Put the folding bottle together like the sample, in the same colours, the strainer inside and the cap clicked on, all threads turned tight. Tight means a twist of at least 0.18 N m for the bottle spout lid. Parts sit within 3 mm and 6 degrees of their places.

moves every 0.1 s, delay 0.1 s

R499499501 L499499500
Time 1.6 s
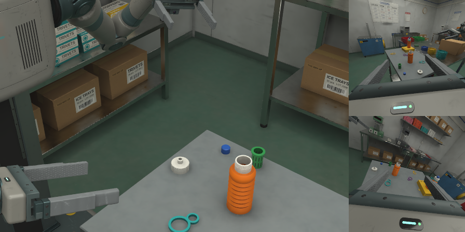C535 R461648408585526545551473419128e349689406 L509650573534517408409483463128e435701663

R501502503500500501500
R505507507501500504500
R512518516501501509500
R520529525502503514500
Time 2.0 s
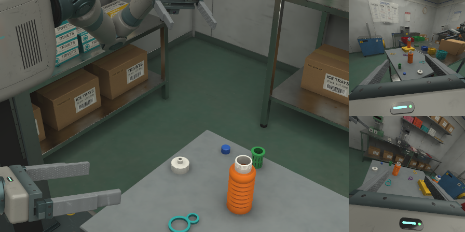C535 R463650410584529545552476418128e350689406 L509650572534517408409483463128e435701663

R527538533502505519500
R530543536502506522492
R530545537502508523500e530497504
R529546535502510523490e534498506
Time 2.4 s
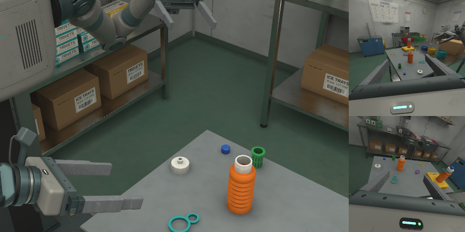C535 R472664421578547541551490415120e357688407 L509650573534517408409483463128e435701663

R529545534501512522500e536499508
R528544533500513522490e539499510
R527543532499514521500
R526544531498516520490
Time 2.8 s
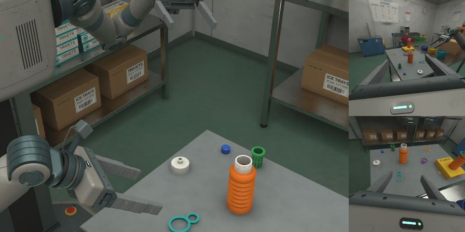C535 R481678431570563533541501409101e366688409 L509650573534517408409483463128e435701663

R526544530497517518500
R526545530496518517491
R525546529496519516500
R525547529495520514500
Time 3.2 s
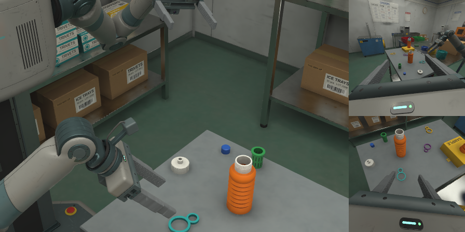C535 R491693441560578518522505403082e379688414 L509650573534517408409483463128e435701663

R521547525495520512500
R516544519494518510500e530513532
R509536511496514507500
R504527505
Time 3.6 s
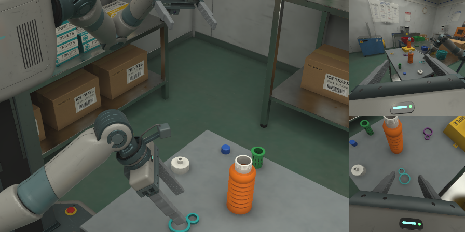C535 R498710449550587500498501400082e394692426 L509650573534517408409482463128e435701663

R500516501499503501500
R499508500
L498499500
hold
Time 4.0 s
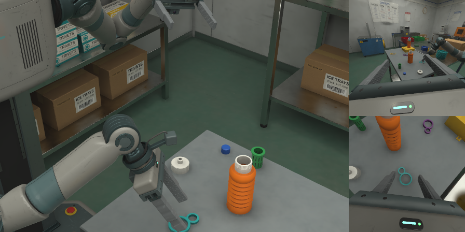C535 R499714449549587498495500400082e394694428 L509650573534517408409483463128e435701663

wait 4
R498498500
R497498500
hold
hold
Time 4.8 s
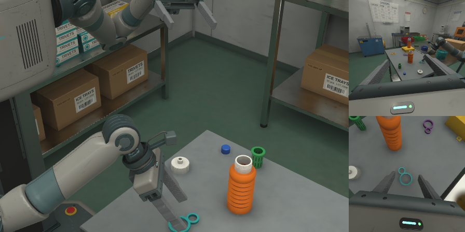C535 R499714450549587498495500400082e394694428 L509650573534517408409483463128e435701663

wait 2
R499504500
R499510500500500500490
R499518500
R499522500
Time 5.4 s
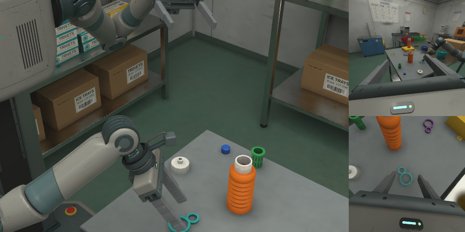C535 R498715450549587498495500400072e393694428 L509650573534517408409483463128e435701663

R499519500
R499514500500501499500
hold
hold
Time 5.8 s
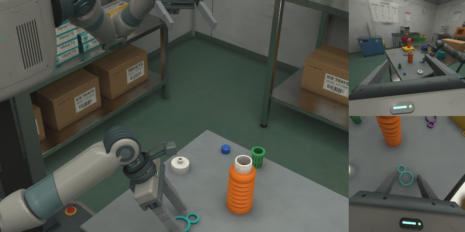C535 R499722450549587498495500400072e391698429 L509650573534517408409483463128e435701663

hold
R499499500500500500478
hold
hold
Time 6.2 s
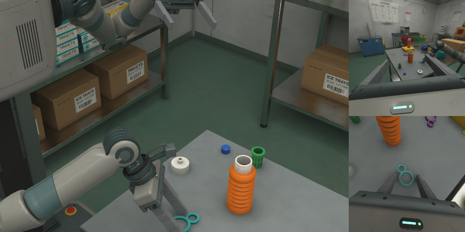C535 R499723450549587497495500400053e391698429 L509650573534517408409483463128e435701663

hold
R498499500500500500496
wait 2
R499492500
R499483500
R501466501
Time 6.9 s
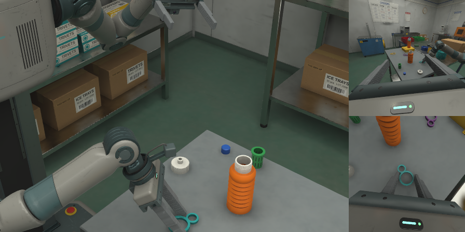C535 R498721450549587497495500400053e391697429 L509650573534517408409483463128e435701663

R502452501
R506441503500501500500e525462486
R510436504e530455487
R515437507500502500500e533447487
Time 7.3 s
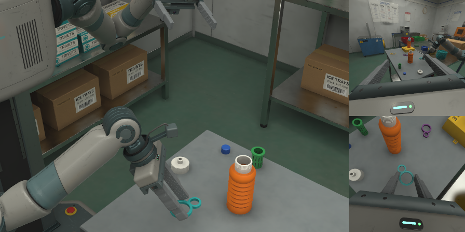C535 R500707450549587497494500400053e396691427 L509650573534517408409483463128e435701663

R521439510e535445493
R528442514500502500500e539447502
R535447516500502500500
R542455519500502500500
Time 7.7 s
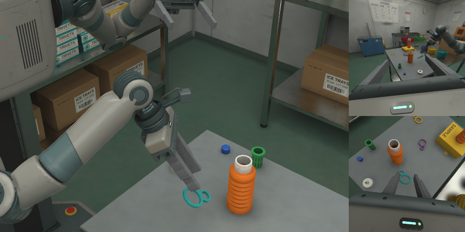C535 R508687453549587496492500400049e407673424 L509650573534517408409483463128e435701663

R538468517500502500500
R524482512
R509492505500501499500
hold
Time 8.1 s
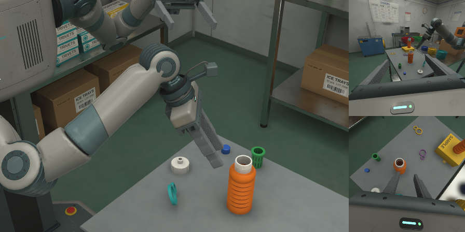C535 R519677459548588495490500401049e420661431 L509650573534517408409482463128e435701663

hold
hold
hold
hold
